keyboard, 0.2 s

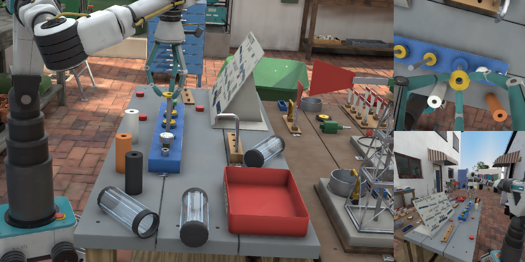R -59 394 1324, 1 100 3, -28 3 -96, 36, tips 0 -26 199, 22 13 199, -19 11 199. Base. Camera 574, 2 36 93, 100 -6 0

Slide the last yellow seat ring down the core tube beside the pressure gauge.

> f11 x15
